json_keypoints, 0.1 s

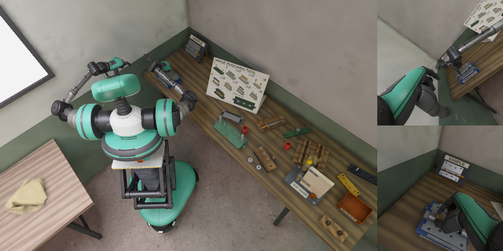R 660 -98 74, 26 22 -94, 67 -74 1, 4, tips 15 33 124, 16 61 125, 7 44 65, -10 41 57, -22 41 52. L 489 102 275, 36 -12 -93, -60 73 -33, 54, tips 15 1 124, 15 -93 125, 6 -44 74, -10 -40 66, -22 -39 59. Base. Camera -674 -442 1402, 54 10 -84, 1 -99 -11
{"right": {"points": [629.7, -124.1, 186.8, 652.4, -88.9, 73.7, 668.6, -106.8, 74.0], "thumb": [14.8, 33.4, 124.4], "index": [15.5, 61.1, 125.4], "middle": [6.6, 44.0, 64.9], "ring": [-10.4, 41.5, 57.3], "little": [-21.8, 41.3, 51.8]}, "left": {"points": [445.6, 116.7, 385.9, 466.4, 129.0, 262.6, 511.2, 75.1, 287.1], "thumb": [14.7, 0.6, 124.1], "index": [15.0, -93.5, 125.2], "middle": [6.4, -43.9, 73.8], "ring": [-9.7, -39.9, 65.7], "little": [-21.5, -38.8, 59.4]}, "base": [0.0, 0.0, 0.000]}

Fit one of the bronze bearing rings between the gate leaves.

{"right": {"points": [617.7, -136.4, 179.1, 652.7, -90.8, 73.3, 665.8, -105.9, 73.0], "thumb": [16.1, 41.0, 122.5], "index": [16.6, 53.4, 123.3], "middle": [6.5, 43.9, 65.6], "ring": [-10.6, 41.7, 57.2], "little": [-21.3, 40.9, 51.9]}, "left": {"points": [445.6, 116.5, 385.9, 466.4, 128.8, 262.6, 511.2, 75.0, 287.1], "thumb": [14.5, 0.5, 124.1], "middle": [6.4, -44.0, 73.7], "ring": [-9.8, -39.9, 65.6], "little": [-21.1, -39.3, 59.1]}}
